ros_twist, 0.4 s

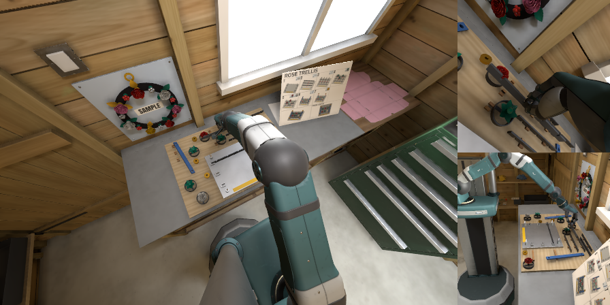R 161 686 900, 12 1 -99, 0 100 1, 0, tips 15 40 124, 24 53 125, 7 54 125. Base. Head 63 63. Camera -31 230 1585, 21 41 -89, 89 -45 0

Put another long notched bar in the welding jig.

twist: {linear: {x: -0.015, y: -0.225, z: 0.001}, angular: {x: 0.02, y: -0.02, z: 0.00}}
gripper: {position: 0.000}
thumb: {thumb_x: 0.000, thumb_y: 0.000, thumb_z: 0.000}
index: {index_x: 0.000, index_y: 0.000, index_z: 0.000}
middle: {middle_x: 0.000, middle_y: 0.000, middle_z: 0.000}
cmd_vel: {linear: {x: 0.000, y: 0.000}, angular: {z: 0.000}}
head: {pan: 0.00, tilt: 0.00}
